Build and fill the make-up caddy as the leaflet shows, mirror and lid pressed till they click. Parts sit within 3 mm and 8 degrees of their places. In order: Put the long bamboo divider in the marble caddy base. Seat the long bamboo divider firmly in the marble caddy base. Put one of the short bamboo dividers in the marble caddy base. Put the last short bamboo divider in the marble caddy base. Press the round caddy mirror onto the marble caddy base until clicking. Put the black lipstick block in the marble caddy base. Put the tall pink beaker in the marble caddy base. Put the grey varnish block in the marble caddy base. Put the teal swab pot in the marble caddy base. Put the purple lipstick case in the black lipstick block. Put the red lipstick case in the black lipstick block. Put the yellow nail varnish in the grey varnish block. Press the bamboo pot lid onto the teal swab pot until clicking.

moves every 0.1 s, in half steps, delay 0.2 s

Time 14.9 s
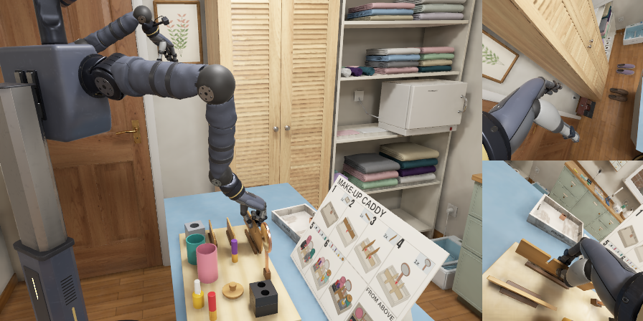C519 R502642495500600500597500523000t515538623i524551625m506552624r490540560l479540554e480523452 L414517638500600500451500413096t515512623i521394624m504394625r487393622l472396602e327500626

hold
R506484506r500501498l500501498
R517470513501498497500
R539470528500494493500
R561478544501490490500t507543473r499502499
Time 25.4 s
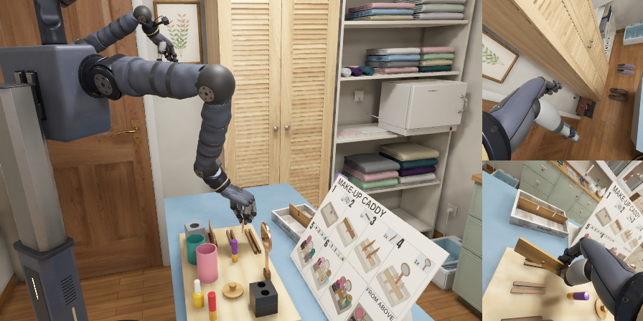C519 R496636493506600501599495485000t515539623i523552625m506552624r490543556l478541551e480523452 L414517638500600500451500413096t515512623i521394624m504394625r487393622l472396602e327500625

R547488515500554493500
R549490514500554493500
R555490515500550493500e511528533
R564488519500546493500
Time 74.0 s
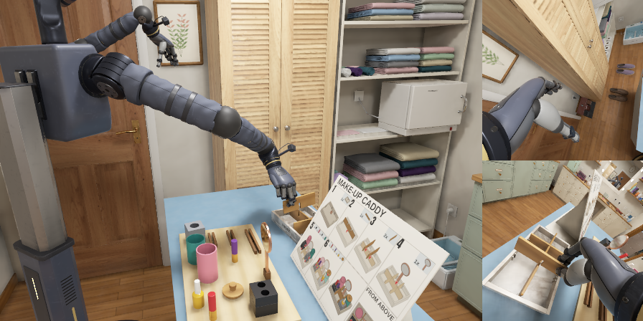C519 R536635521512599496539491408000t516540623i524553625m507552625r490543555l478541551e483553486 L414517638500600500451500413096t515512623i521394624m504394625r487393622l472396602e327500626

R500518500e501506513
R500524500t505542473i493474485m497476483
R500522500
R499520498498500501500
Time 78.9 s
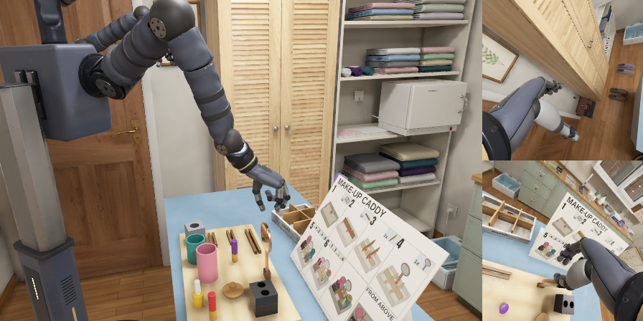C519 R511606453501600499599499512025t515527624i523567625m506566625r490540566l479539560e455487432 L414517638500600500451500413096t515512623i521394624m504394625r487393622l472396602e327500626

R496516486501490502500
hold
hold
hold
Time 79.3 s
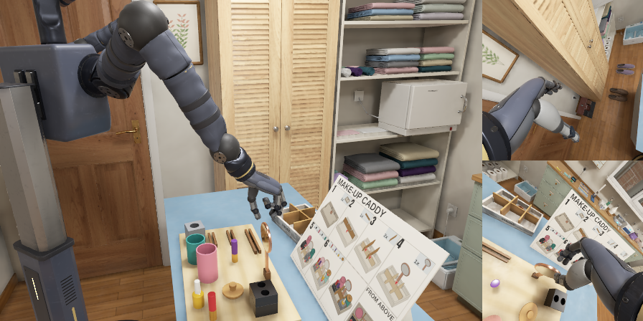C519 R509608448500600500598500522025t515527624i523567625m506566625r490540566l479539560e448492425 L414517637500600500451500413096t515512623i521394624m504394625r487393622l472396602e327500626

hold
hold
hold
hold
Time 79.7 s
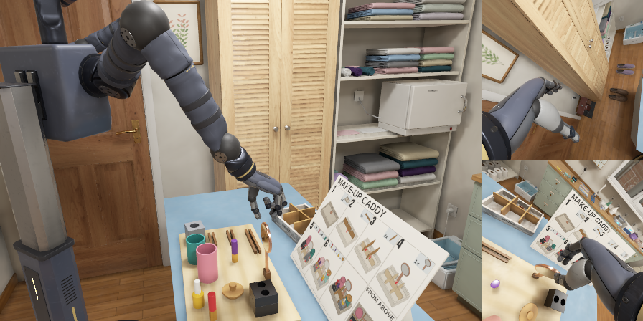C519 R509608448500600500598500522025t515527624i523567625m506566625r490540566l479539560e448491425 L414517638500600500451500413096t515512623i521394624m504394625r487393622l472396602e327500626

R500500500
hold
hold
R500512500
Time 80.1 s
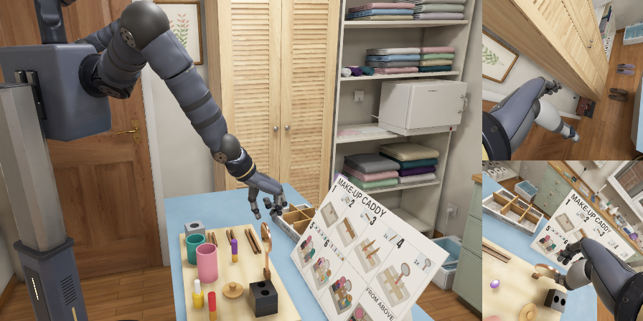C519 R509608448500600500598500522025t515527624i523567625m506566625r490540566l479539560e448491425 L414517638500600500451500413096t515512623i521394624m504394625r487393622l472396602e327500626

R500528500
R501538502
R503540501t500503500i500497500m500498500
R500536500t500506500i500495500m500496500
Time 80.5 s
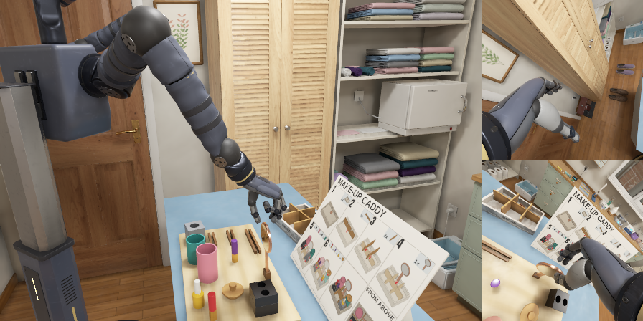C519 R509613448500600500598500522025t515527624i523567625m506566625r490540566l479539560e450496425 L414517638500600500451500413096t515512623i521394624m504394625r487393622l472396602e327500626

R500530500i500495500m500496500
R498518501t500505500i500494500m500496500
Rt500505500i500494500m500496500
Ri500494500m500496500
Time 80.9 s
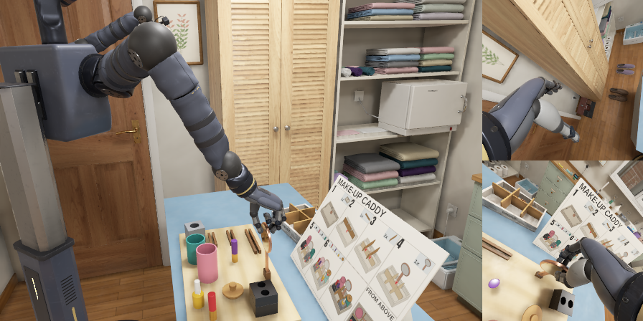C519 R509619448500600500598500522015t515532624i523562626m506563625r490540566l479539560e451501424 L414517638500600500451500413096t515512623i521394624m504394625r487393622l472396602e327500626

Rt500505500i500494500m500495500
Rt500505500i500494500m500495500
Rt500500499i500499499m500495500
Rt500502499i500498499m500499500
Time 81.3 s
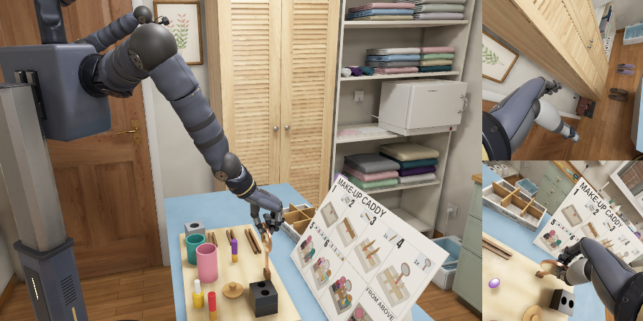C519 R509619448500600500598500522006t515536625i524556626m506558625r490540566l479539560e452502424 L414517638500600500451500413096t515512623i521394624m504394625r487393622l472396602e327500626

Rt501509497i499495498m500498499l500500499
Rt501516496i499492498m500497498r500500497l500500497
R500484500t502519494i498490497m499494497l501500497
R500466500m499493496r500500497
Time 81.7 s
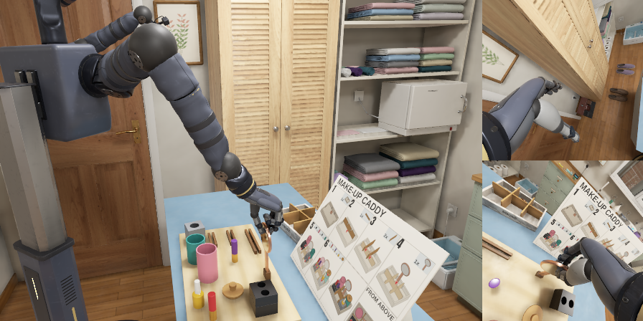C519 R509619448500600500598500522004t515537625i524555626m506556625r490540565l478539559e452502424 L414517638500600500451500413096t515512623i521394624m504394625r487393622l472396602e327500626

R499458498i497489496r500500497l501501498
R497458499l501500498
R498472501r500500497l500500498
Rr500500497l500500498
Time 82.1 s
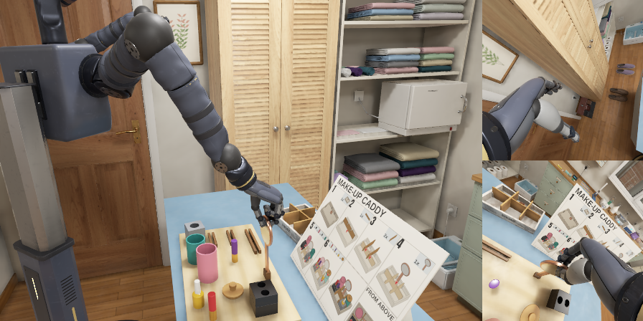C519 R509611448500600500598500522003t515537625i524555626m506556625r490540562l479540556e449495425 L414517638500600500451500413096t515512623i521394624m504394625r487393622l472396602e327500626

hold
R502500499r500501497l500501498
hold
hold
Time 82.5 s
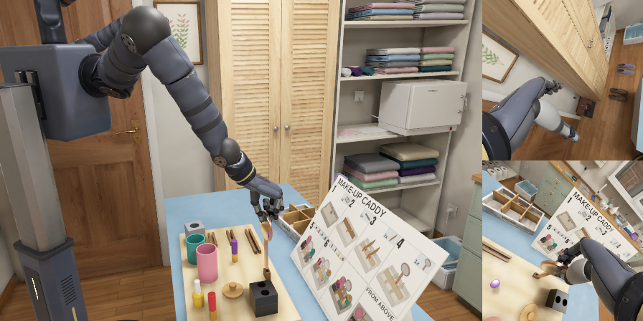C519 R509610448500600500598500522003t515537625i524555626m506556625r490540559l479540554e449494425 L414517638500600500451500413096t515512623i521394624m504394625r487393622l472396602e327500626

Rr499501499l500501498
hold
R501494502
R505480508499500498500r500502499
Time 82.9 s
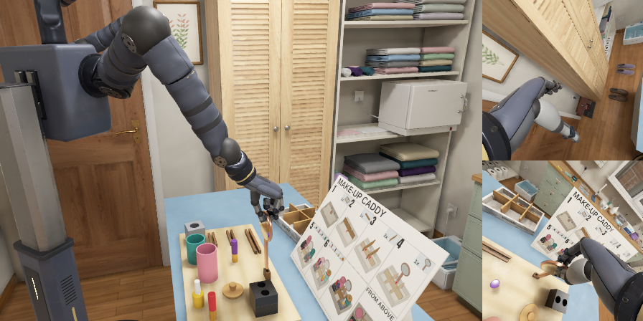C519 R509610448500600500598500522003t515537625i524555626m506556625r490541557l478541552e449494425 L414517638500600500451500413096t515512623i521394624m504394625r487393622l472396602e327500626

R513466525498498497500
R525464555496496490500e534466540
R538468583494494487500
R547470601493494485500
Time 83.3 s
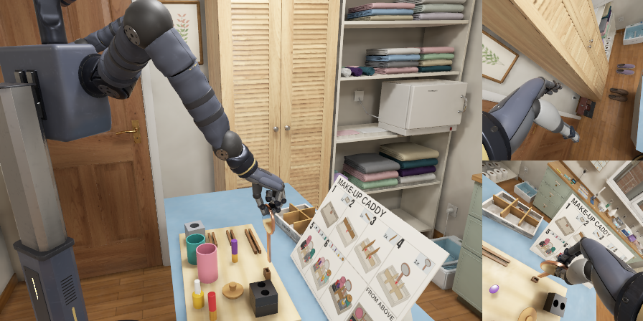C519 R513604454504600499597497523003t515537625i524555626m506556625r490543556l478542551e452488430 L414517637500600500451500413096t515512623i521394624m504394625r487393622l472396602e327500626

R553472606495494484500
R554480608495494484500
R554486608496494486500
R555490610496496490500
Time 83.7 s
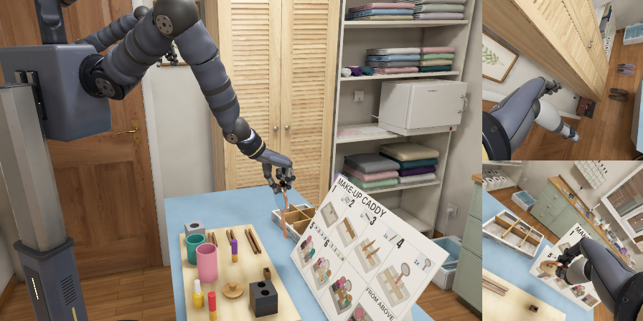C519 R522599474513599495595488527003t515537625i524555626m506556625r490543556l478542551e462485439 L414517638500600500451500413096t515512623i521394624m504394625r487393622l472396602e327500626

R556494611497498492500
R556500611497498492500e547556537
R557504610499498494500
R554506605499496494500
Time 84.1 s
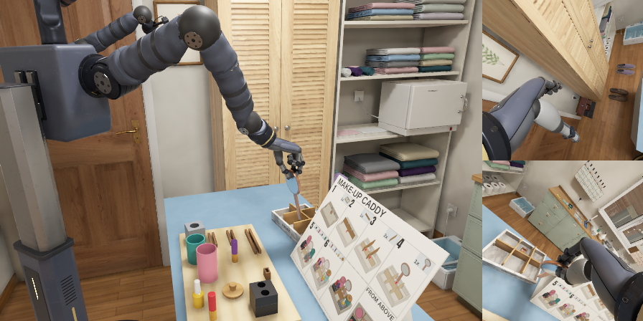C519 R536598500521597492594482530003t515537625i524554626m506556625r490543556l478542551e475495451 L414517638500600500451500413096t515512623i521394624m504394625r487393622l472396602e327500626

R546510592500496493500
R535520568
R524530546500500496500
R514536529
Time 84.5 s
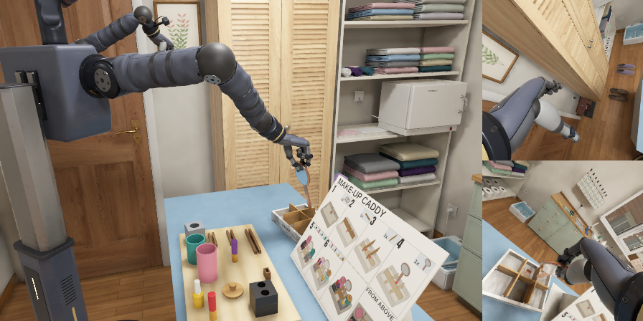C519 R545601518523597492593480532003t515537625i524554626m506556625r490543556l478542551e480511454 L414517638500600500451500413096t515512623i521394624m504394625r487393622l472396602e327500626

R507538519
R504536510
R501528502
R500514500
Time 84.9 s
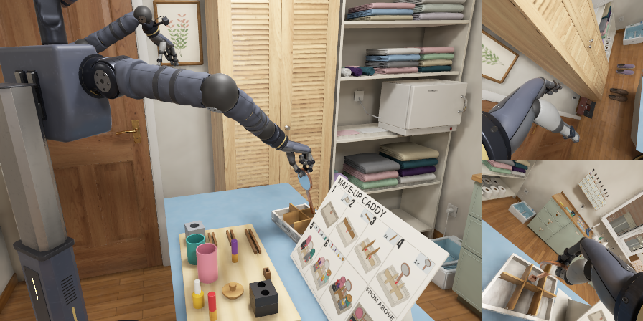C519 R548610524525596491593479532003t515537625i524554626m506556625r490543556l478542551e481531456 L414517638500600500451500413096t515512623i521394624m504394625r487393622l472396602e327500626

hold
hold
hold
hold
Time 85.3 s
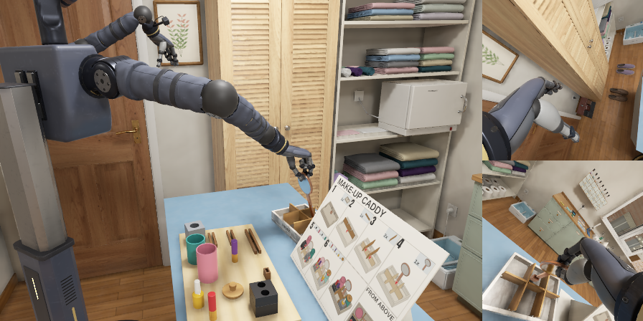C519 R548612524525596491592479532003t515537625i524554626m506556625r490543556l478542551e481532456 L414517638500600500451500413096t515512623i521394624m504394625r487393622l472396602e327500626

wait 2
R497504499501500497500
R497510499501502497500t504517494i497489496
R497510499
R500506500
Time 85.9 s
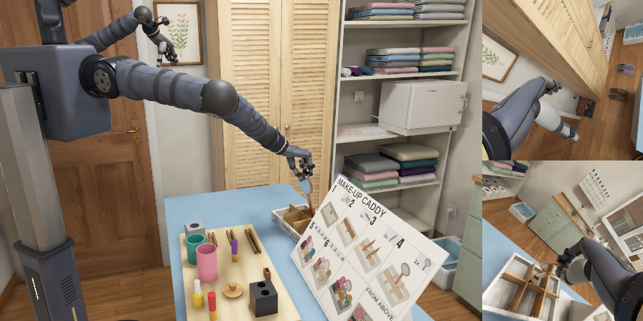C519 R548613524526596491592478532003t515537625i524554626m506556625r490543556l478542551e481533456 L414517638500600500451500413096t515512623i521394624m504394625r487393622l472396602e327500626

R498504501
R496502500
R494500499
R494500499
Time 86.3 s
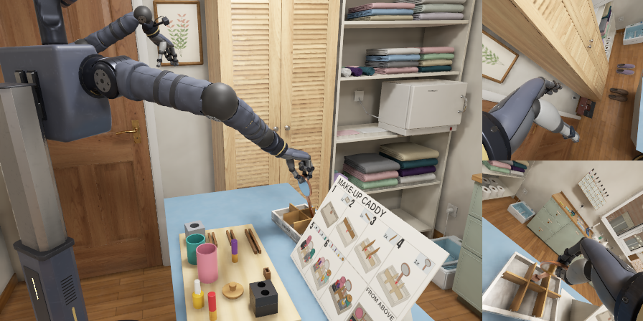C519 R548614524526596491592478531003t515537625i524555626m506556625r490543556l478542551e481534457 L414517638500600500451500413096t515512623i521394624m504394625r487393622l472396602e327500626

R496500500
R497500502
R496500505
hold
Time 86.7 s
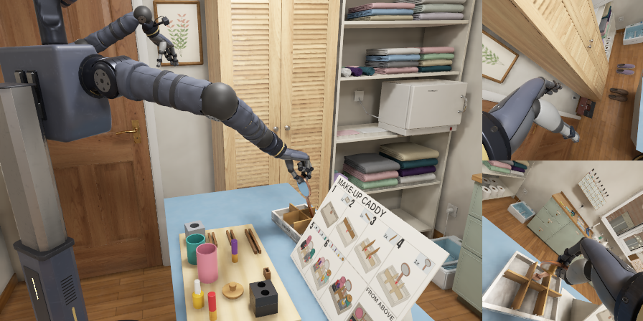C519 R547614524526596491592478531003t515537625i524555626m506556625r490543556l478542551e481534456 L414517638500600500451500413096t515512623i521394624m504394625r487393622l472396602e327500626

R503498501502500503500
R511498498504500507500
R519496493505500511500
R524498490506500517500
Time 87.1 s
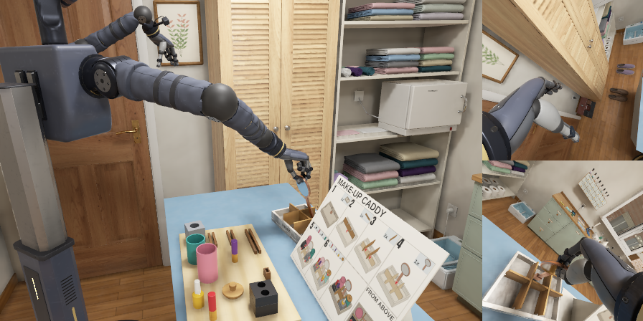C519 R547615525524597492593479531003t515537625i524555626m506556625r490543556l478542551e481534457 L414517638500600500451500413096t515512623i521394624m504394625r487393622l472396602e327500626

R528498487508500516500
R526496489508500516500
R523500488507500515500
R521502489506500513500
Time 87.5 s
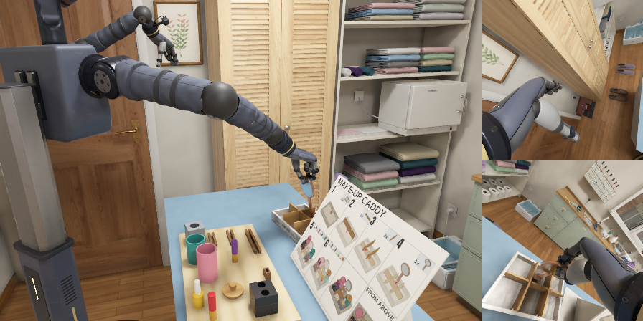C519 R551615523515599496594487530003t515537625i524555626m506556625r490543556l478542551e481533457 L414517638500600500451500413096t515512623i521394624m504394625r487393622l472396602e327500626

R520506490506500513500
R519506493505500511500
R511512495
R503516498
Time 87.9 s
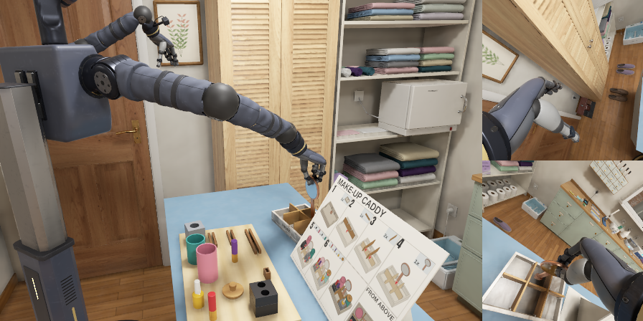C519 R556615521504600501595496530003t515537625i524555626m506556625r490543556l478542551e481535458 L414517638500600500451500413096t515512623i521394624m504394625r487393622l472396602e327500626

R498514501
hold
hold
hold
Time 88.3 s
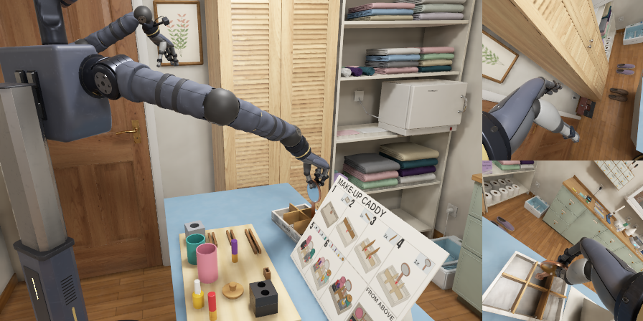C519 R557618520501600502595498530003t515537625i524555626m506556625r490543556l478542551e481538460 L414517638500600500451500413096t515512623i521394624m504394625r487393622l472396602e327500626

hold
R499502498t504526489i497484493m500489495l500500501
R500504500t505534483i495480490m499485492
R498510501t505535482i495479490
R498516501m499484492
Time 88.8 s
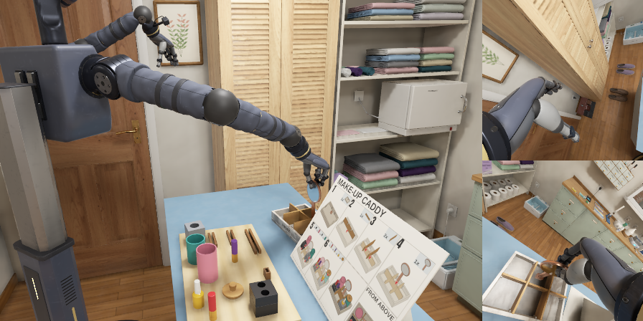C519 R557618520501600502595498530002t515538625i525554626m507556625r490543556l478542551e481538460 L414517638500600500451500413096t515512623i521394624m504394625r487393622l472396602e327500626

R497524499l501500499
R497530499
hold
Rt506535482i496481491
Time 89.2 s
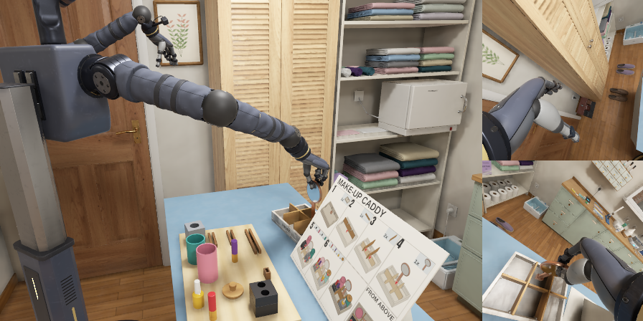C519 R557619521503600502595497530001t514538624i523554626m509556625r490543556l478542551e481539460 L413517637500600500451500413096t515512623i521394624m504394625r487393622l472396602e327500626

hold
hold
hold
hold
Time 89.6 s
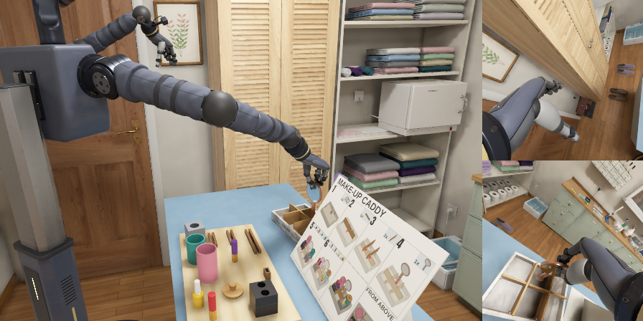C519 R558619521503600502596497529001t514538624i526553626m510556625r490543556l478542551e481539460 L413517637500600500451500413096t515512623i521394624m504394625r487393622l472396602e327500626

R497518499
R497508499
R499500498
R498492501
R498492501
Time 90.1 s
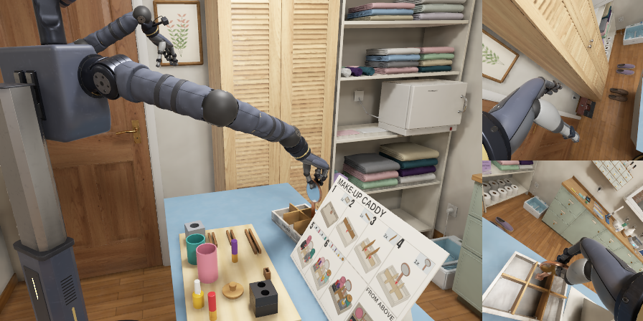C519 R557619520502600502596498530001t514538624i526553626m510556625r490543556l478542551e481539460 L413517638500600500451500413096t515512623i521394624m504394625r487393622l472396602e327500626

R498492501
hold
hold
hold
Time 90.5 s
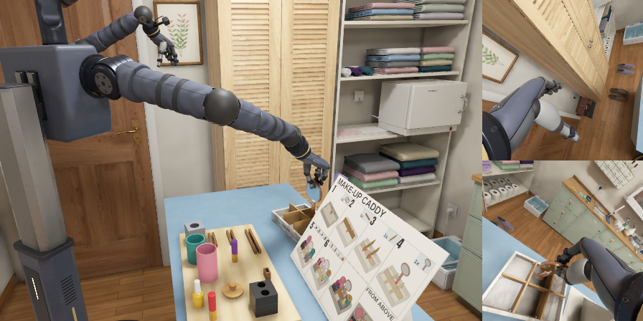C519 R557618520501600501595498530001t514538624i526553626m510556625r490543556l478542551e481538460 L414517638500600500451500413096t515512623i521394624m504394625r487393622l472396602e327500625

R500486500t505532484i494483492m495485491
R497476499t504528487i494485494m495487493
R497472499t504525489i495487494m497488493
R496478500t504523491i496488495m502489495
R498480501t503521492m501490495
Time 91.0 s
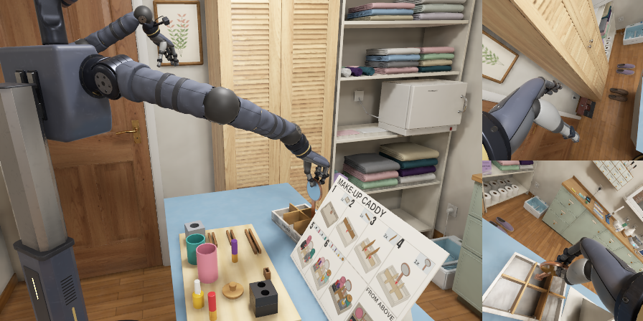C519 R558616520502600502595498530002t514538624i525554626m504556625r490543556l478542551e482536459 L414517638500600500451500413096t515512623i521394624m504394625r487393622l472396602e327500625

R500484500t503520492i497488495m500491495
R500490500t502520493i497489496m499491496
Rt502519493m500492496
hold
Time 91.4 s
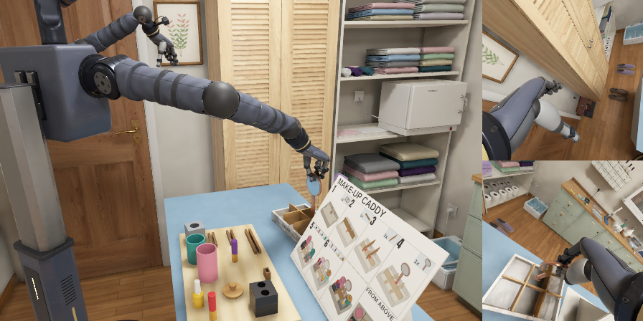C519 R557611520501600502595498530003t514538625i524554626m506556625r490543556l478542551e482533458 L414517638500600500451500413096t515512623i521394624m504394625r487393622l472396602e327500626

Rt502518493
hold
Rt501518493i498490496
Rm499492496
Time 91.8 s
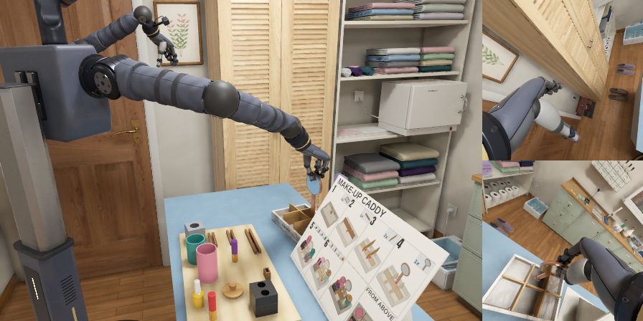C519 R557611520501600502595498530003t514537625i524554626m507556625r490543556l478542551e482533458 L414517638500600500451500413096t515512623i521394624m504394625r487393622l472396602e327500626

Rt501518494
hold
hold
R496488500500502496500
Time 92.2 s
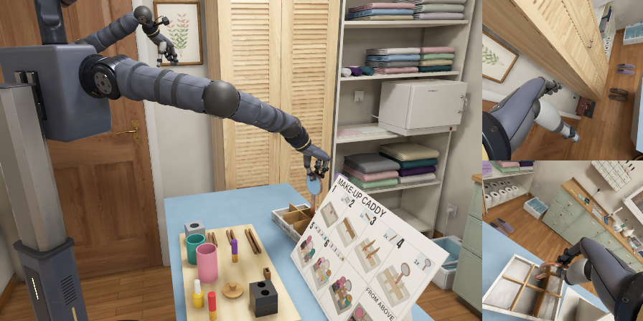C519 R557611520501600502595498530003t513537625i525553626m506557626r490543556l478542551e482533458 L414517638500600500451500413096t515512623i521394624m504394625r487393622l472396602e327500626

R489478502496504490500
R478486507493508478500
R465500512491510468500
R458502517491510468500
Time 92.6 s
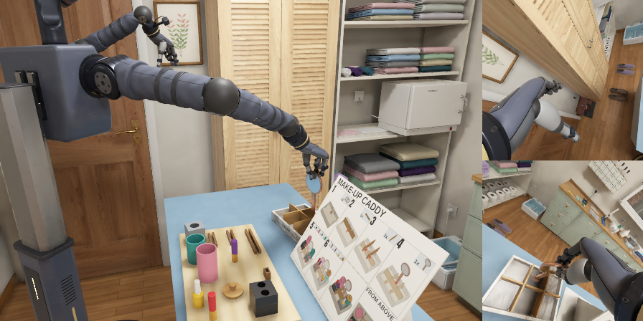C519 R556608521507600500596493528003t513537625i525553626m506557626r490543556l478542551e482529456 L414517638500600500451500413096t515512623i521394624m504394625r487393622l472396602e327500626

R458502517493510474500
R473512510497506483500
R490522504
R497518499
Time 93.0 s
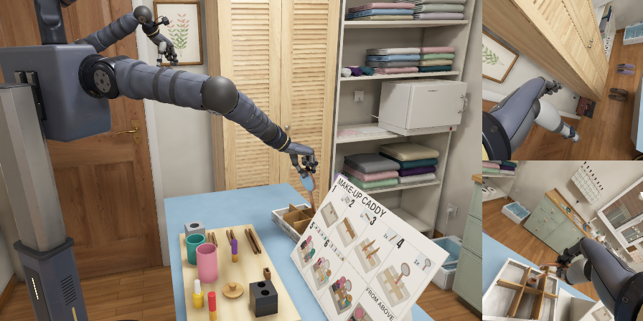C519 R549609523526596494594475522003t513537625i525553626m506557626r490543556l478542551e481531456 L414517638500600500451500413096t515512623i521394624m504394625r487393622l472396602e327500626

hold
hold
hold
hold
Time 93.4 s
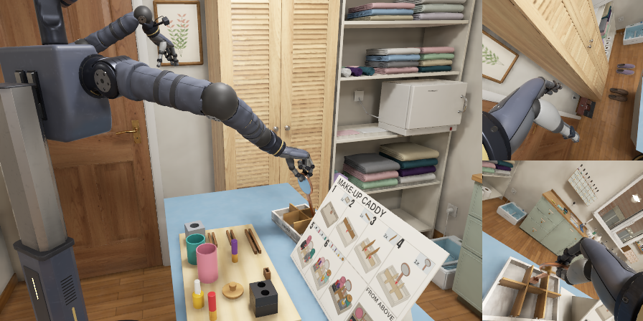C519 R548612524529595493594473521003t513537625i525553626m506557626r490543556l478542551e481534457 L414517637500600500451500413096t515512623i521394624m504394625r487393622l472396602e327500626

hold
hold
R501504502497504499500
R500508504494508499500
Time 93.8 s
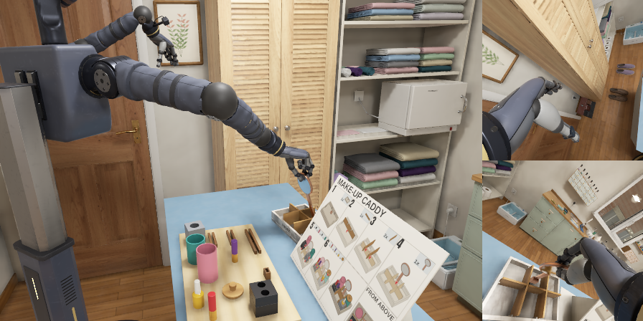C519 R548612524529595493594473522003t513537625i525553626m506557626r490543556l478542551e481534457 L414517638500600500451500413096t515512623i521394624m504394625r487393622l472396602e327500626

R499510506496506500500
R499506503
R497504499
R496502498t501518494
